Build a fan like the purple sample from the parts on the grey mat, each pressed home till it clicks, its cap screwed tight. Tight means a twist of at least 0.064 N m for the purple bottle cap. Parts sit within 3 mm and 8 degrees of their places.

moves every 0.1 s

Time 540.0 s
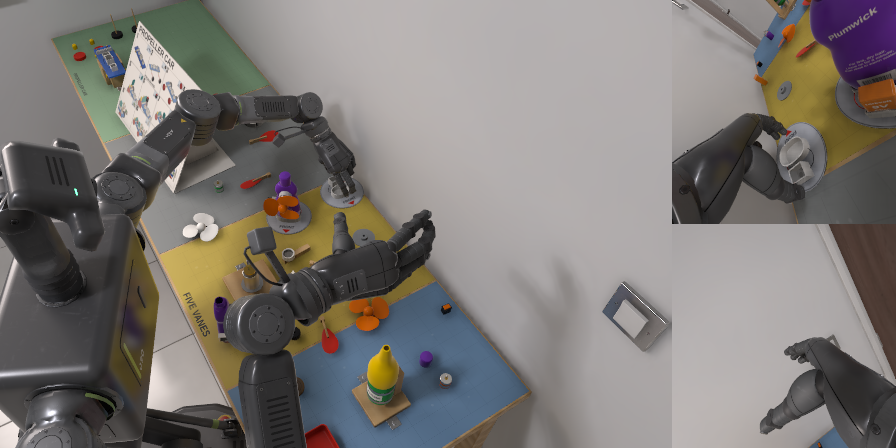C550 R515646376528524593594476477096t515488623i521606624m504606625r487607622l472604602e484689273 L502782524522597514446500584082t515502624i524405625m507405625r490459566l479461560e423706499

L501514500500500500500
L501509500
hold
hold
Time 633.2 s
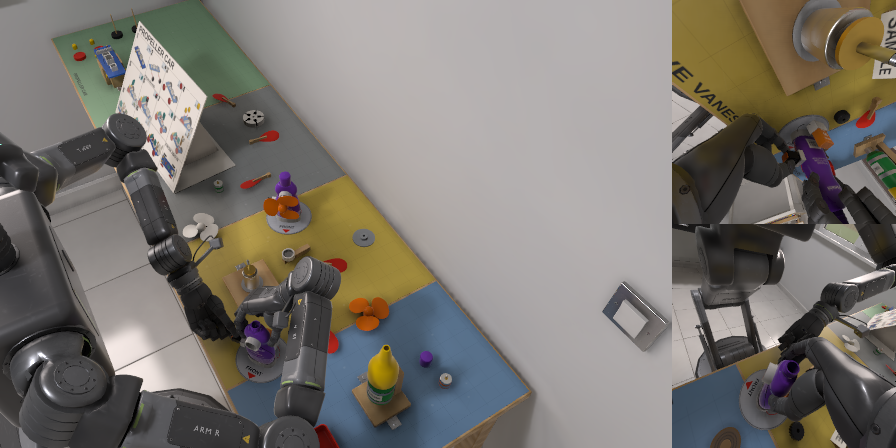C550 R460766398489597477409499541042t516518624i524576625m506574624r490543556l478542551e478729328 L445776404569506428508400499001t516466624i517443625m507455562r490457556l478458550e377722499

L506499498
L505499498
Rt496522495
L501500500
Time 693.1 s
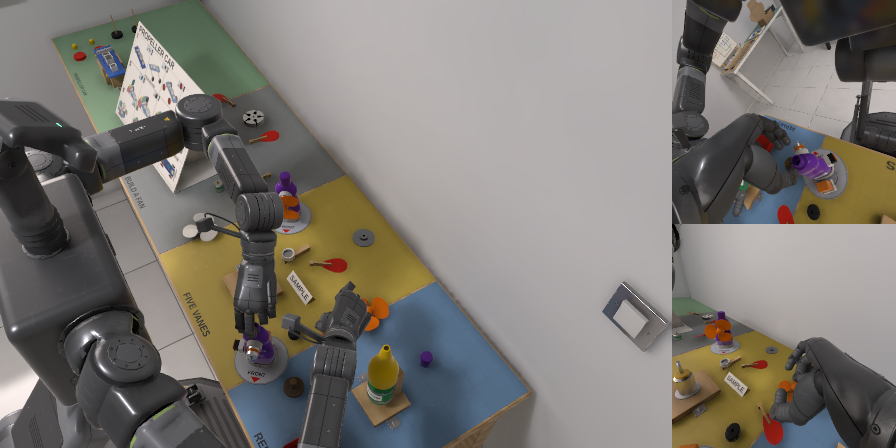C550 R498751408471582550558474577017t517523606i517568607m506544573r490540565l479539559e483705289 L459745397500600500510500600037t516479624i524427625m506427625r490459566l479461559e428700489

R519514525469506498500t500499501i499503501m500500501r500500501l500500501
R521519523471511496500
R524525522474516493500
R526530521478519490500
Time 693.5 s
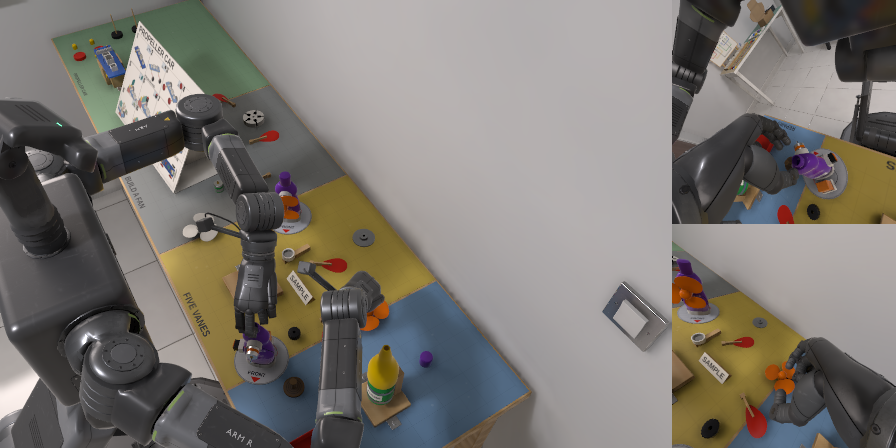C550 R507759415478596519567501574020t517523607i517571608m506544574r490540566l479539560e495709309 L459745397500600500510501600037t516479624i524427625m506427625r490459566l479461559e428700489

R526534522484522486500
R524535522489523483500
R518531519493519483500
R513524514496514486500
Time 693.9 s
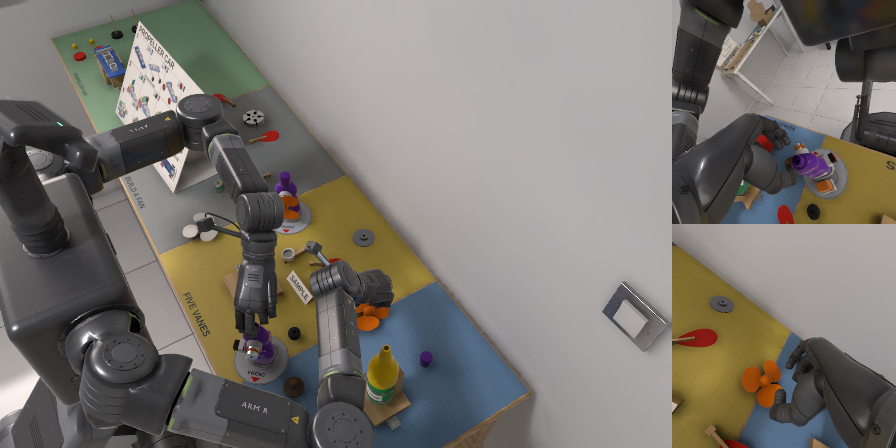C550 R517772423499600506585497553020t517523607i517571608m506544574r490540566l479539560e498717328 L459745397500600499510501600037t516479624i524427625m506427625r490459566l479461559e428700489

R506513507499507491500e499509516
hold
R499500500
hold
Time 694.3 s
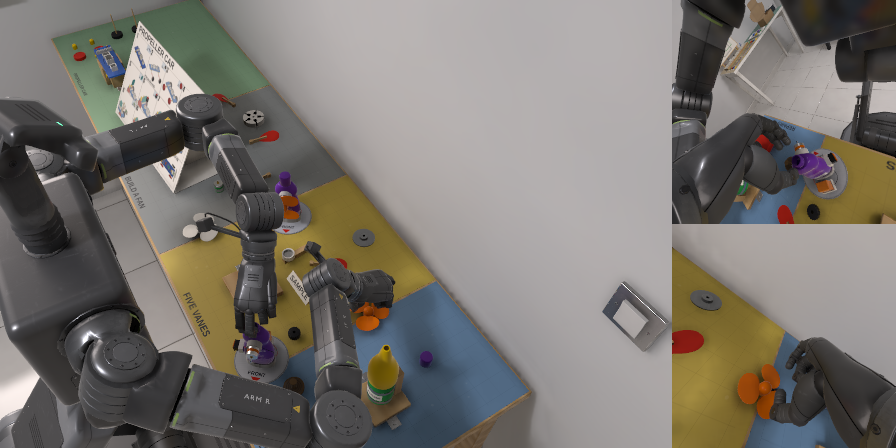C550 R519775425507600505587491548020t517523607i517571608m506544574r490540566l479539560e498719332 L459745397500600499510501600037t516479624i524427625m506427625r490459566l479461559e428700489

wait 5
R498498500
hold
R498498500
hold
hold
R498507500
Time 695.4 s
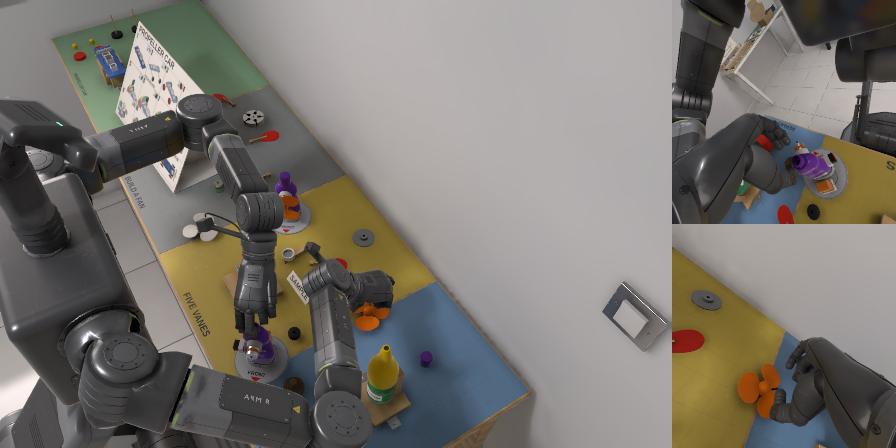C550 R519775425507600505587491548020t517523607i517571608m506544574r490540566l479539560e498719331 L459745397500600499510501600037t516479624i524427625m506427625r490459566l479461559e428700489

R498516500
R498525500
R499526501
R499522501
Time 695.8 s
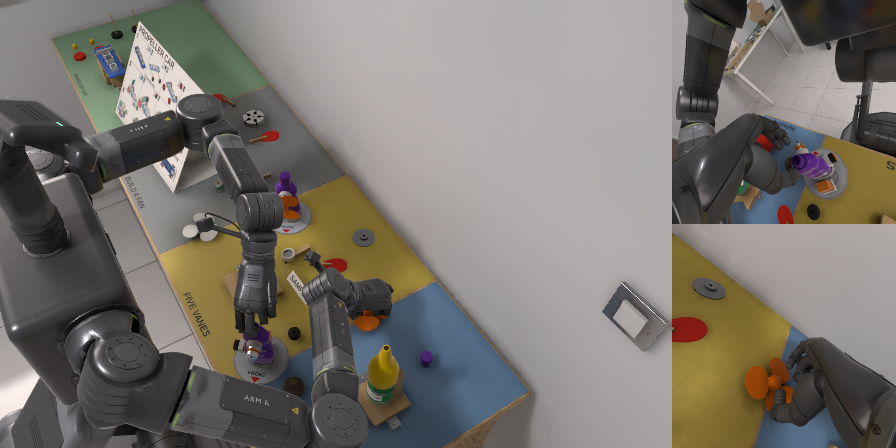C550 R519784425507600504587491548020t517523607i517571608m506544574r490540566l479539560e497723332 L459745397500600499510501600037t516479624i524427625m506427625r490459566l479461559e428700489

R499515501
R499506500
R499502500
hold
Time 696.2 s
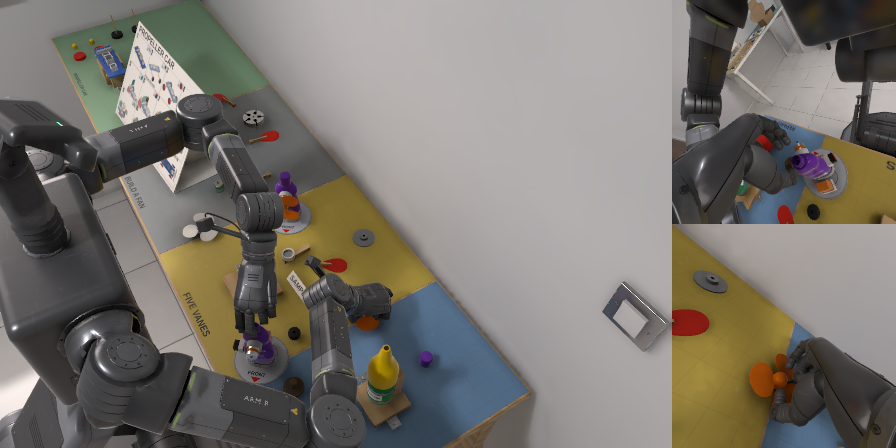C550 R519787425507600505587491548020t517523607i517571608m506544574r490540566l479539560e496725332 L459745397500600499510501600037t516479624i524427625m506427625r490459566l479461559e428700489

hold
hold
R499498500499501500500
hold
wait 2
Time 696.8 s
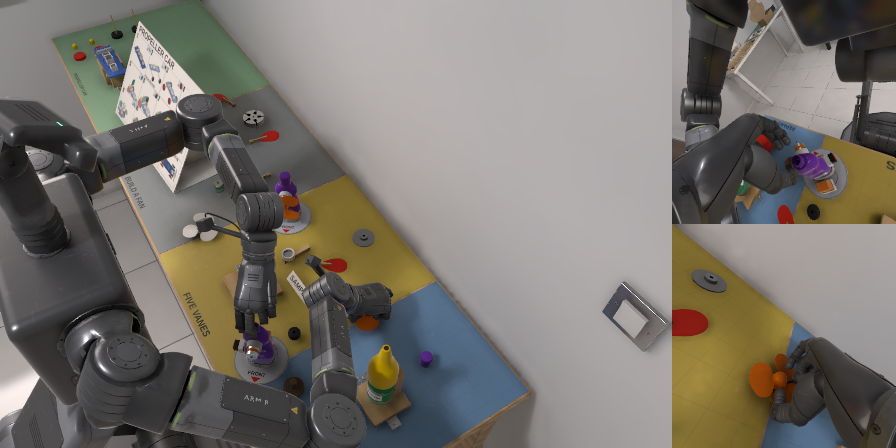C550 R519787425507600504588492547020t517523607i517571608m506544574r490540566l479539560e496725333 L459745397500600499510501600037t516479624i524427625m506427625r490459566l479461559e428700489

R499503501
R500507501t500503500i500497500e500501502
Rt501505500i501495500e500500502
Ri501495500
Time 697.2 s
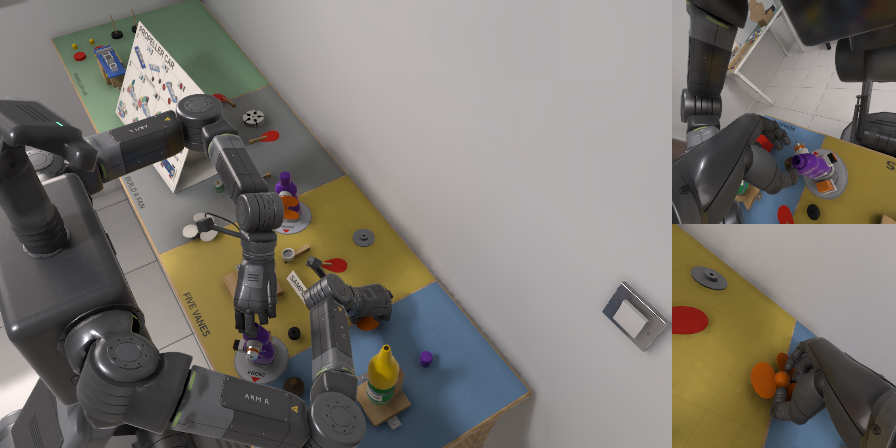C550 R519789425507600504588492547015t517526607i517568608m506544574r490540566l479539560e496725333 L459745397500600499510501600037t516479624i524427625m506427625r490459566l479461559e428700489

Ri501495500
Ri500495500
Rt499497500i500495500
Ri500495500
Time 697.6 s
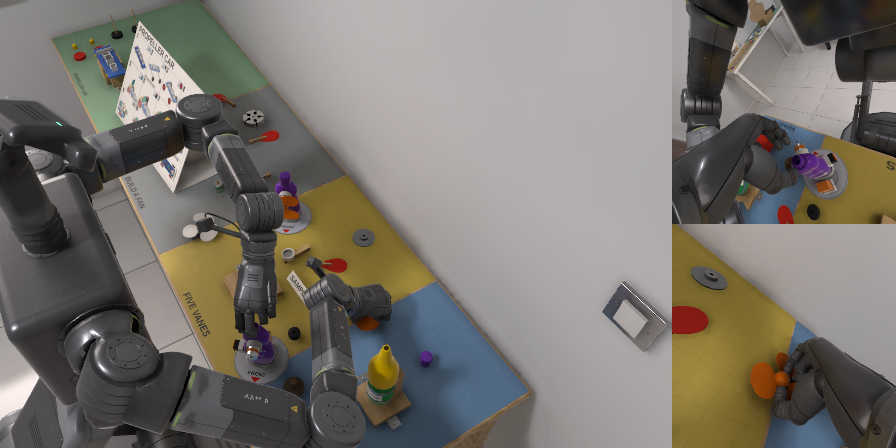C550 R519789425507600504588492547012t517526607i518562608m506544574r490540566l479539560e496725333 L459745397500600499510501600037t516479624i524427625m506427625r490459566l479461559e428700489

Ri501495500
Ri501495500
Ri500500501
Rt501504499i500499499r500500499
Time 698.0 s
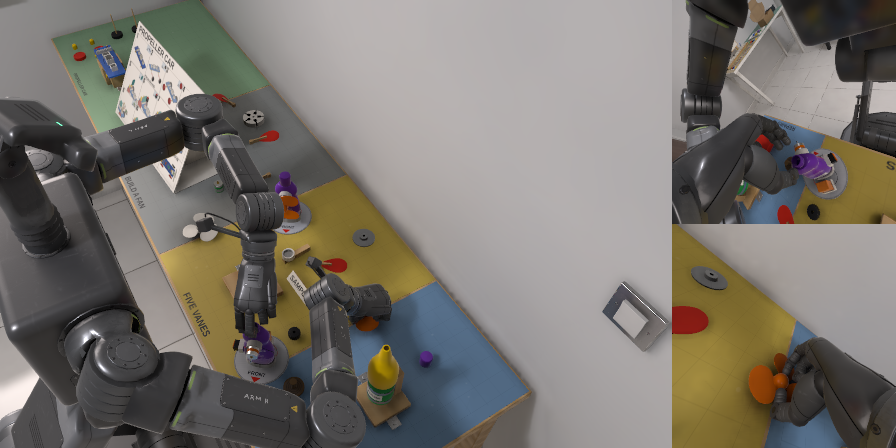C550 R519789425507600504588492547012t517524607i519559608m506544574r490540566l479539560e496725333 L459745397500600499510501600037t516479624i524427625m506427625r490459566l479461559e428700489

Rt501507498i500497498m500500497r500500497l501500497
Rt501508497i501494497
R499497501t500505498m500500497r500500497
R499493501m500500497r500500497l501500497
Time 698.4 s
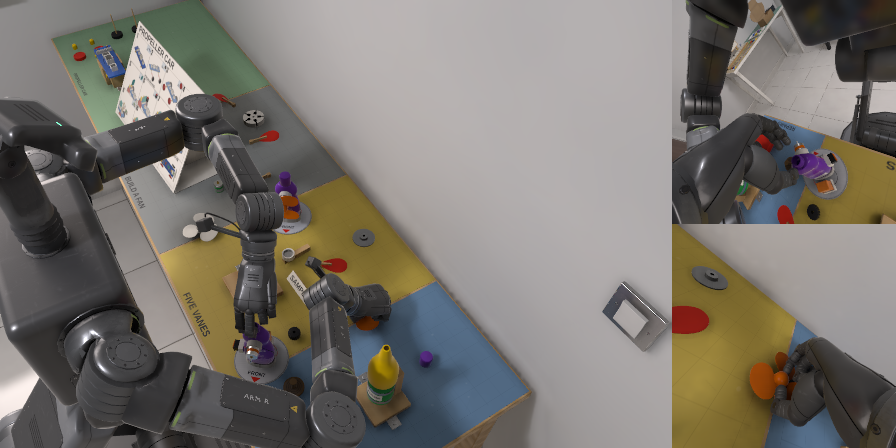C550 R519789425507600504588492547009t518528607i518561608m506544571r490540562l479539557e496725333 L459745397500600499510501600037t516479624i524427625m506427625r490459566l479461559e428700489

R499483501m500500497r500500497
R499474500m500500497r500500497l500500498
R499472500m500500497r500500497l500500498
R499476500
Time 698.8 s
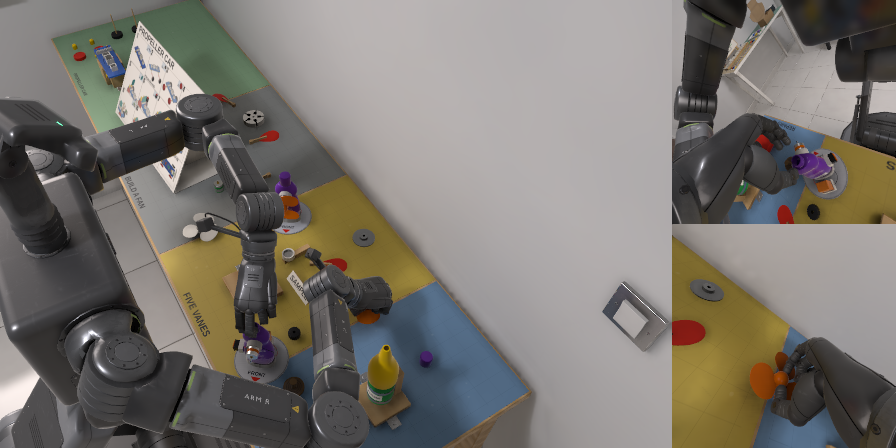C550 R519780425507600504588492547009t518528607i518561608m506544567r491540559l479539553e497722333 L459745397500600499510501600037t516479624i524427625m506427625r490459566l479461559e428700489

R499485501m500500497r500501498l500501498
hold
hold
Rm500501498r499501499l500501499
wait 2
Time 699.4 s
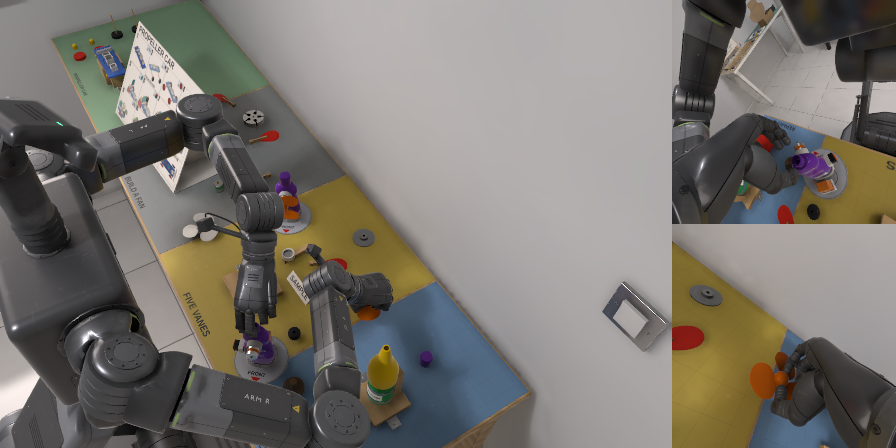C550 R519778425507600504588492547009t518528607i518561608m506545563r490541557l478541551e497721332 L459745397500600499510501600037t516479624i524427625m506427625r490459566l479461559e428700489

Rt499503497r500502499l500501499
hold
hold
R491496499503498505500
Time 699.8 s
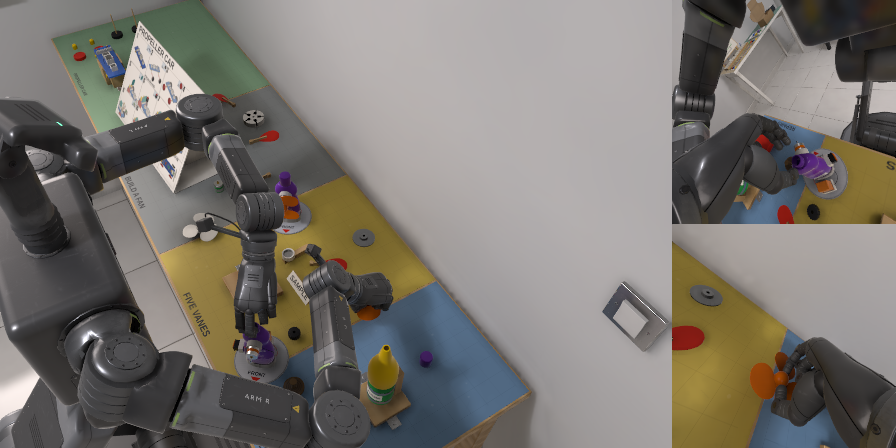C550 R519778425507600504588492547010t517528607i518561608m506545563r490543556l478542551e497721332 L459745397500600499510501600037t516479624i524427625m506427625r490459566l479461559e428700489

R481492498507497511500e500495485
R470487495512496518500e499493474
R462484493515495523500
R458481488517494526500
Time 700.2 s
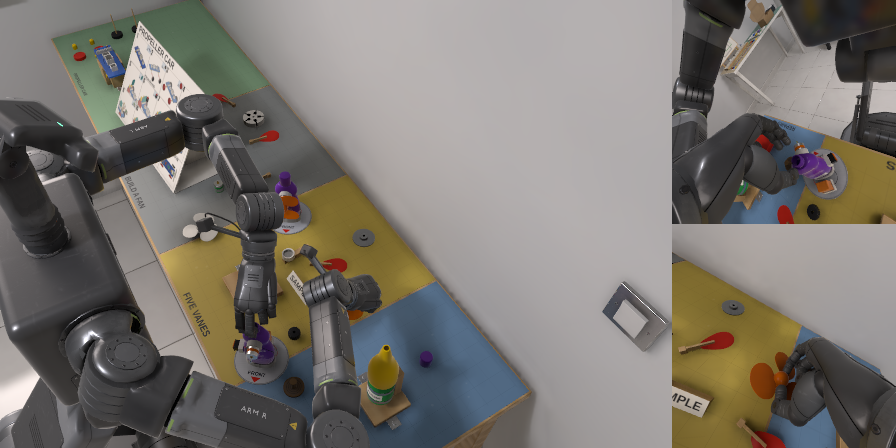C550 R509774424487598517586503551010t517528607i518561608m506545563r490543556l478542551e497719324 L459745397500600499510501600037t516479624i524427625m506427625r490459566l479461559e428700489

R457477484519494527500
R459475477521496526500
R462473471523498525500
R467474462524501523500
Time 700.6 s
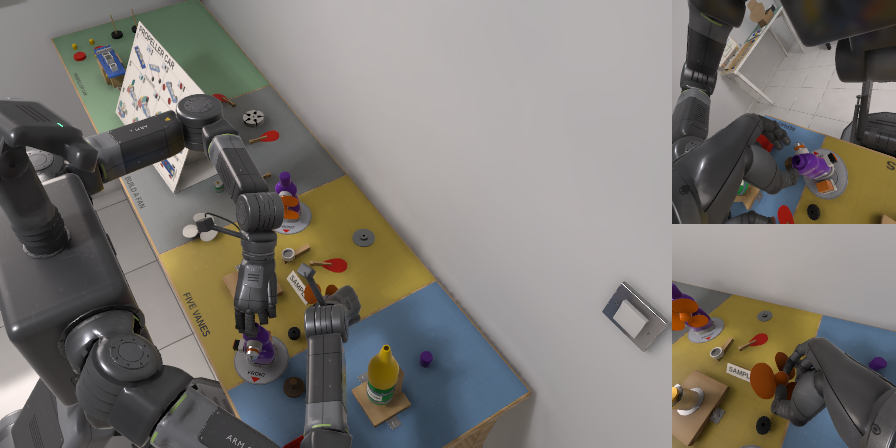C550 R491764416453577542579516559010t517528607i518561608m506545563r490543556l478542550e491716305 L459745397500600499510501600037t516479624i524427625m506427625r490459566l479461559e428700489

R473474454525505520500
R481479444524510515500
R488485441522514509500
R495493450515513504500
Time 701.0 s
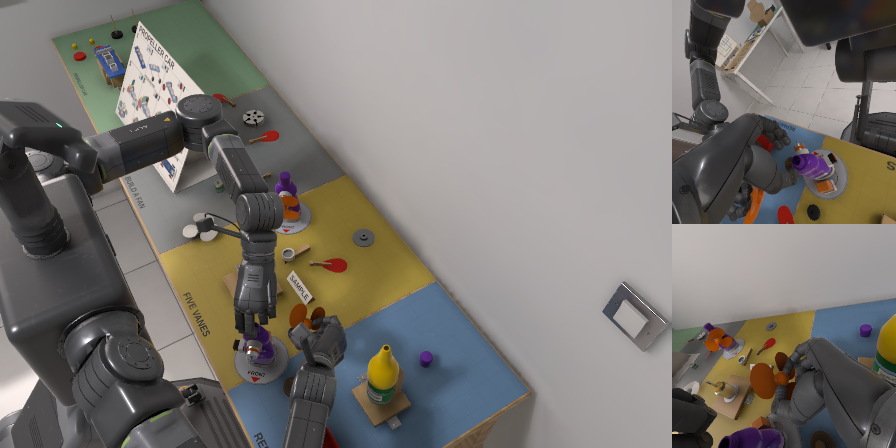C550 R484756396449552568584513553010t517528607i518561608m506545563r490543556l478542550e475704281 L459745397500600499510501600037t516479624i524427625m506427625r490459566l479461559e428700489

R497498464509510500500
R498501476505507497500
R498503478504507497500
R499503478503507497500
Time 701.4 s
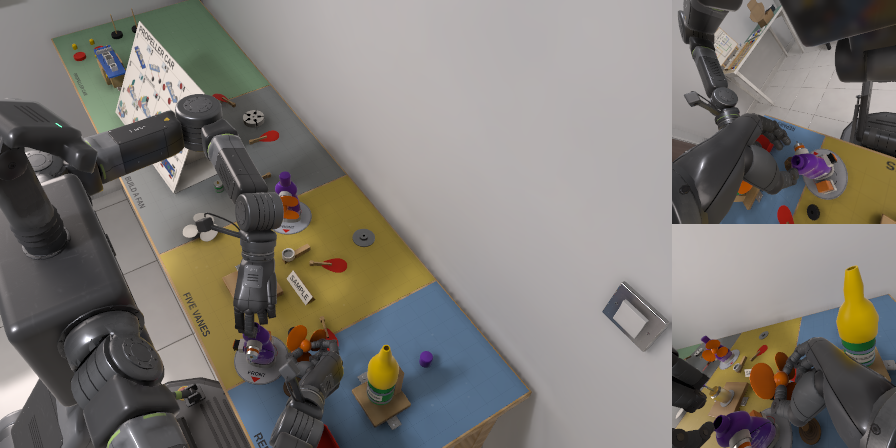C550 R485756386458548577589507545010t517528607i518561608m506545563r490543556l478542550e467695273 L459745397500600499510501600037t516479624i524427625m506427625r490459566l479461559e428700489

R496507469505508492500
R490512457507510486500e488476494
R478518454511511481500
R465521461516512478500
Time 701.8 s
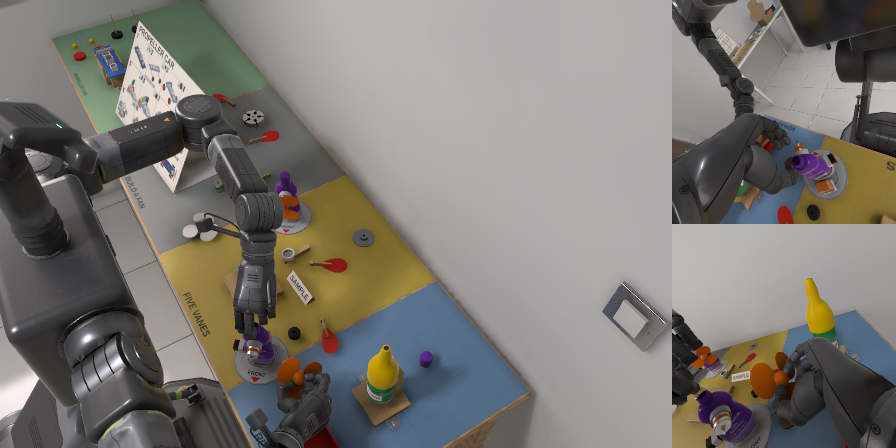C550 R480761371477545586593485532010t517528607i518561608m506545563r490543556l478542550e463687271 L458745397500600499510501600037t516479624i524427625m506427625r490459566l479461559e428700489

R456520479521512480500
R453517496524514484500
R455512511525517489500
R458507521526519493500
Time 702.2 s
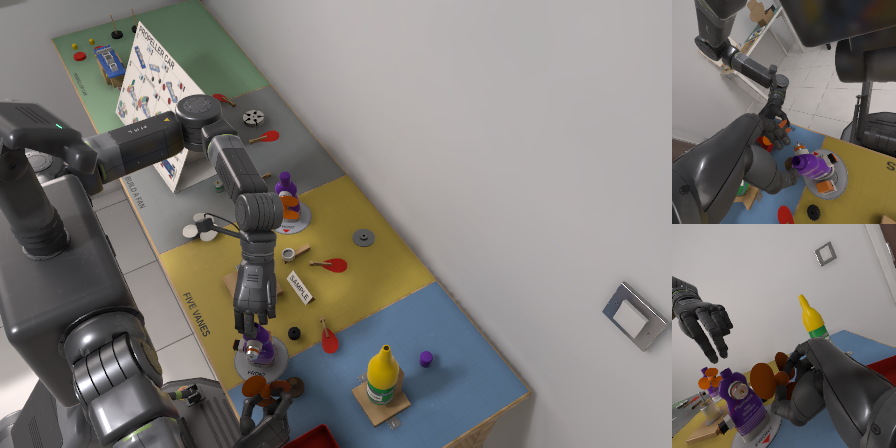C550 R465766369503519598592461505010t517528607i518561608m506545563r490543556l478542550e465709274 L459745397500600500510501600037t516479624i524427625m506427625r490459566l479461559e428700489

R465502524523518495500
R475499522517515497500
R486499515510510499500t498503497i502492495
R494499508505505500500
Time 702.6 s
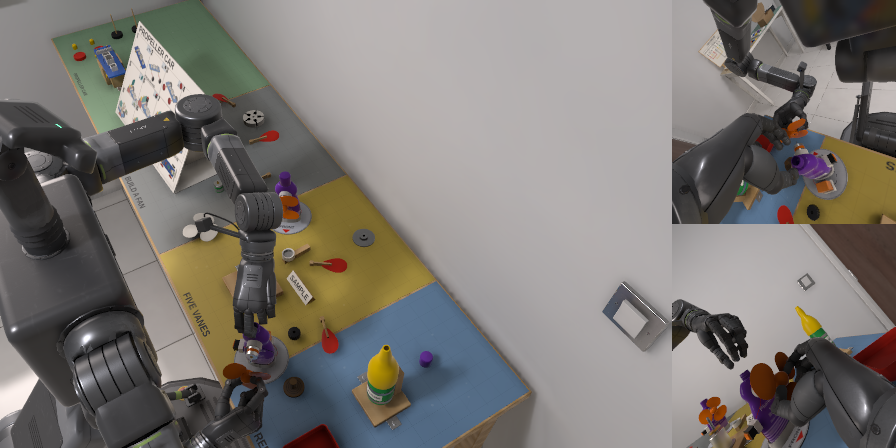C550 R457765376521498598589459480010t517528607i519561608m506545563r490543556l478542550e459735283 L458745397500600499510501600037t516479624i524427625m506427625r490459566l479461559e428700489

R499499503
hold
hold
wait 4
R501499502
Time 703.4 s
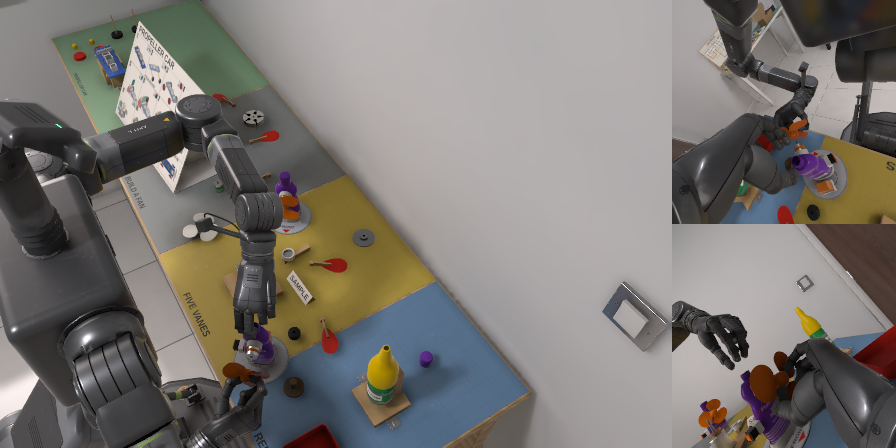C550 R457765377522498598589459479010t516528607i519561608m506545563r490543556l478542550e458736283 L458745397500600500510501600037t516479624i524427625m506427625r490459566l479461559e428700489

hold
hold
R500500501
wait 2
L500506501
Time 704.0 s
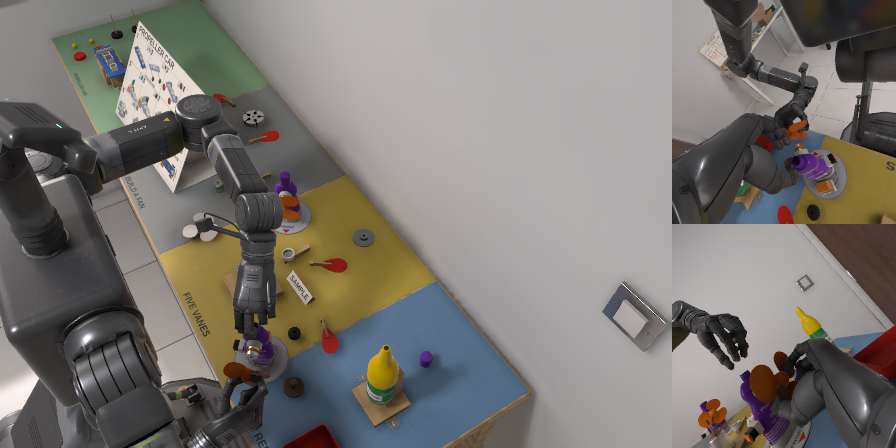C550 R457765377522498598589459479010t516528607i519561608m506545563r490543556l478542550e459736283 L458745397500600500510501600037t516479624i524427625m506427625r490459566l479461559e428700489

L500514501500501500500
L500523501500502500500
Rt501503497i501492496 L500526500500503500500
L500523500500503500500
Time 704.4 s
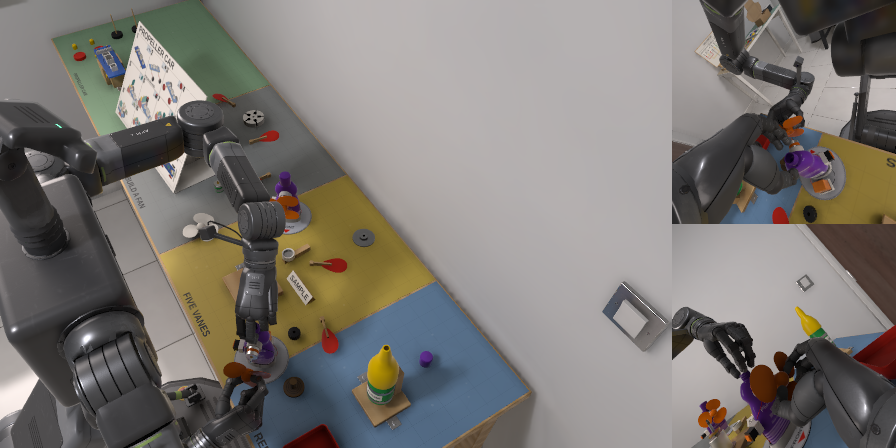C550 R457765377522498598589459479010t516528607i519561608m506545563r490543556l478542550e459736283 L459752397500600500512500599037t516479624i524427625m506427625r490459566l479461559e428705488

L500516500
hold
L500502501
hold
Lt499495500i500505500m500504500
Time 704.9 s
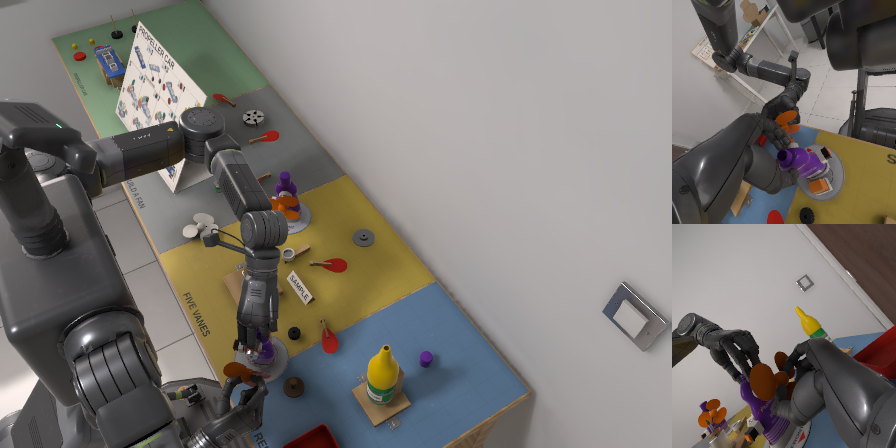C550 R457765377522498598589459479010t517528607i519561608m506545563r490543556l478542550e459736283 L459756396500600500514500599037t516479624i524427625m506427625r490459566l479461559e428708488

hold
Li500505500m500504500
Lt500496500i500505500m500504500
Lt500496500i500505500m500504500
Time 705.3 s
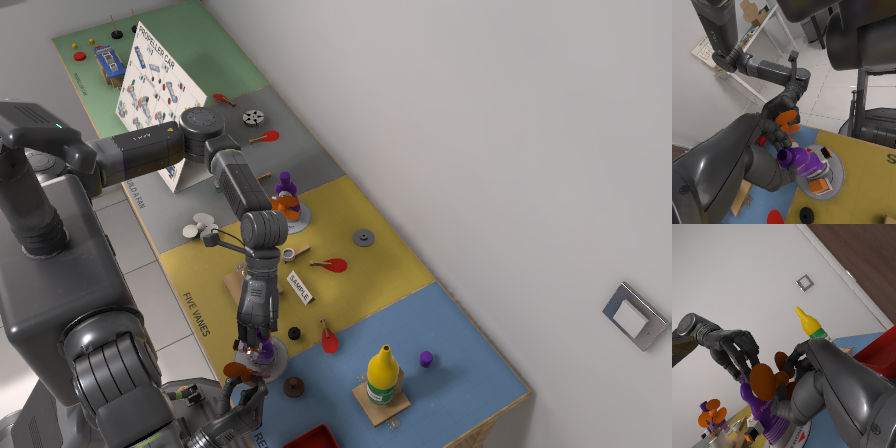C550 R457765377522498598589459479010t517528607i519561608m506545563r490543556l478542550e459736283 L459756396500600500514500599026t515474624i524434625m506432625r490459566l479461559e428708488

Lt500501500i500505500m500504500
Li500500499m500505500
Lt501492498i499504499m500502499
Lt502477494i499509497m500506497r500500498l500499498
Lt504467488i498515495m499511494r500500497l501500497
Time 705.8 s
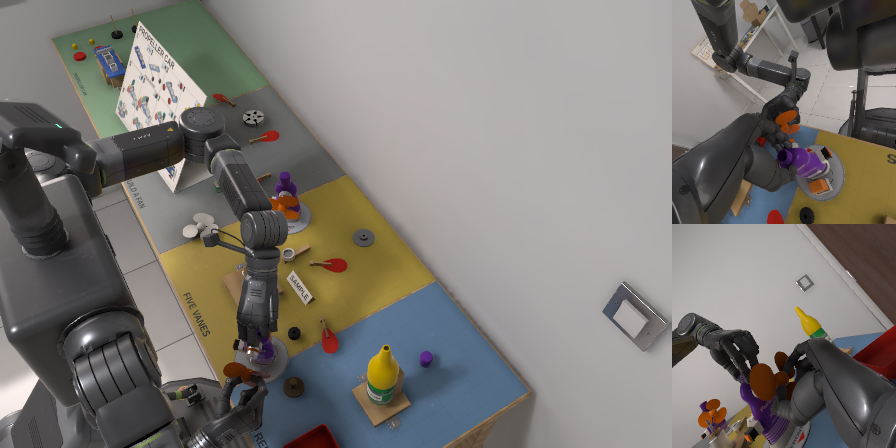C550 R457765377522498598589459479010t517528607i519561608m506545563r490543556l478542550e459736283 L459756396500600500514500599023t515474624i524436625m506436625r490459566l479461559e428707488

L500503501t504466487i497517494m499514494l501499497
L499508501i497518494m499515494r500500497l501499498e500501499
L499511501r500500497l500500498
Lt504467486m500514494l500500498
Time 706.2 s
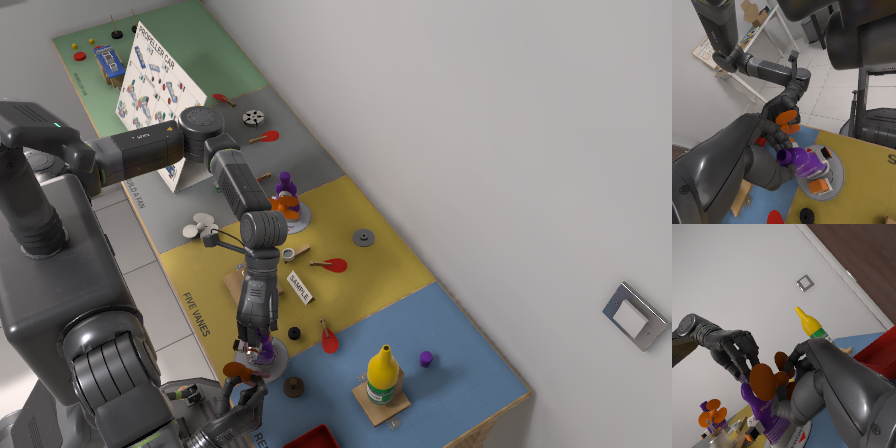C550 R457765377522498598589459479010t517528607i519561608m506545563r490543556l478542550e459736283 L459757396500600499514501599020t514472624i524437625m505436624r491459562l479460556e428707488

Li497517494r499500497l500500498
hold
Lr500499497l500499498
hold
hold
Lr500499499l500499499
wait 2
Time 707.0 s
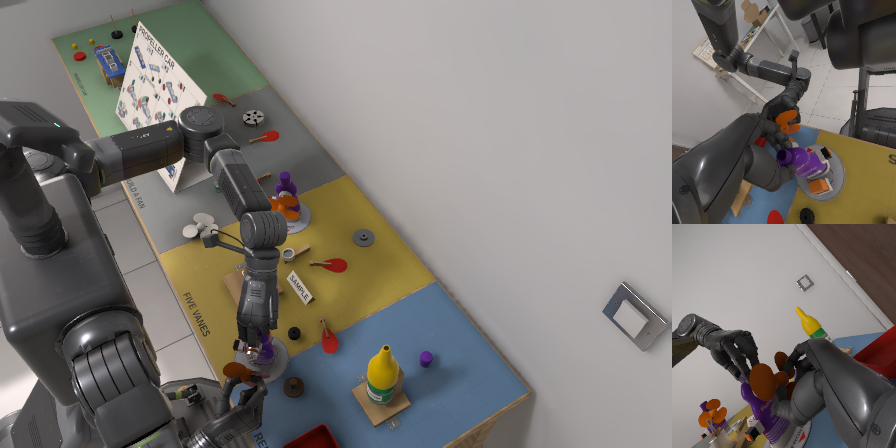C550 R457765377522498598589459479010t517528607i519561608m506545563r490543556l478542550e458736283 L459757396500600499513501599021t514472624i524437625m506436624r490458557l478458551e428707488

R501499503500499500500 Lr499499499
R501499506
R502498510501498500500
R502498512501498500500
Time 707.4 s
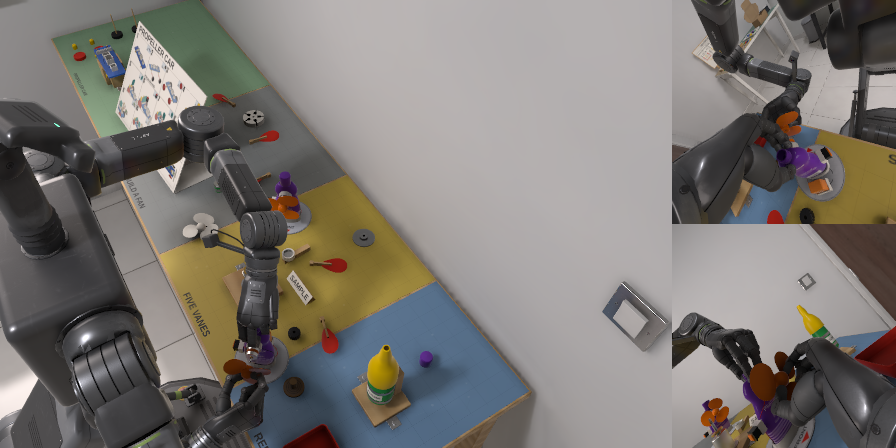C550 R457765379520497598589459480010t517528607i519561608m506545563r490543556l478542550e459737284 L459757396500600499513501599021t514472624i524437625m506436624r490457556l478458551e428707488

R503499511500498500500
R502500509
R502500507
R501499506
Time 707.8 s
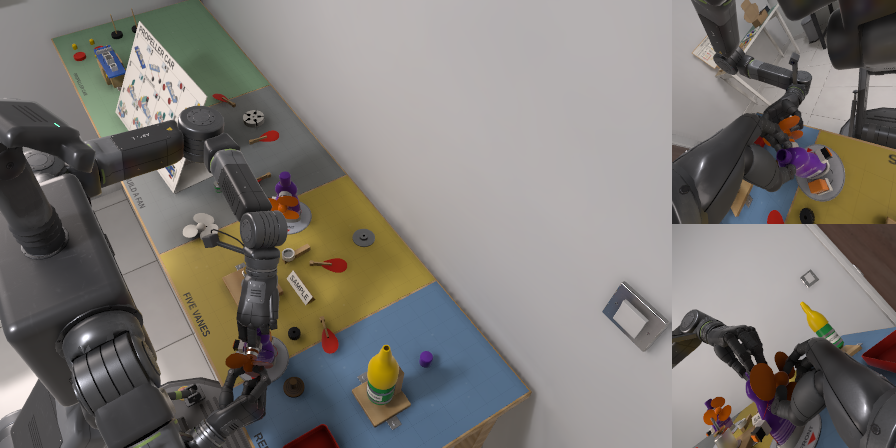C550 R458765382519497598589459482010t517528607i519561608m506545563r490543556l478542550e459738285 L459757396500600499513501599021t514472624i524437625m506436624r490457556l478458551e428707488

hold
hold
hold
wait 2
R500500502501501500500t500507496i501489494 Lt504470489i498515495m500512495
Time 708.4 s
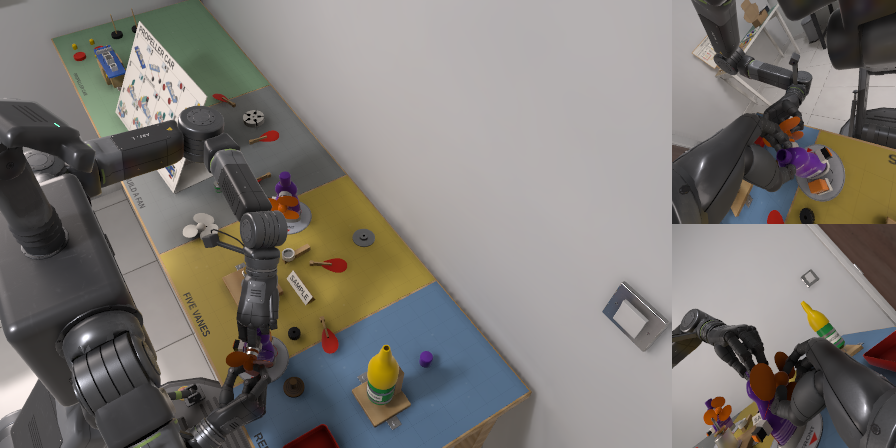C550 R458765382519497598589459482010t517528607i519561608m506545563r490543556l478542550e459738285 L459757396500600499513501599021t514472624i524437625m506436624r490457556l478458551e428707488

R500500504501502500500t500508496i501487494 Lt504472490i498514495m500511495
R500500507i502487493 L499510498t503474491i498513496m500510496
R501499509500501500500t500508495 L499510495
R501499510i503488493 L498510492t503475492i498512497m499509497
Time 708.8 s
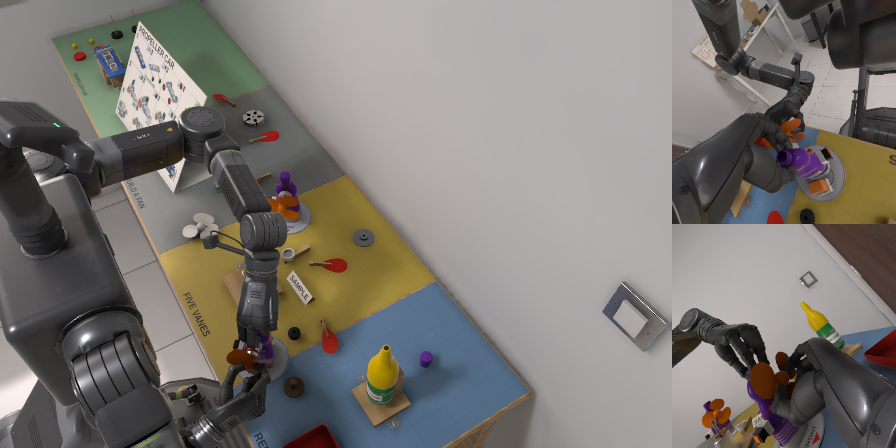C550 R458765383521496598589459479009t517529607i518562608m506545563r490543556l478542550e459740286 L459757396500600500513500599021t514475624i524439625m506439623r490457556l478458551e428707487

R502499513 L498509491t503474492i498510497
R502498515 L498509489t503473492m500505498
R502497517 L498509489i499506498
R502497516 L498509490m500502499
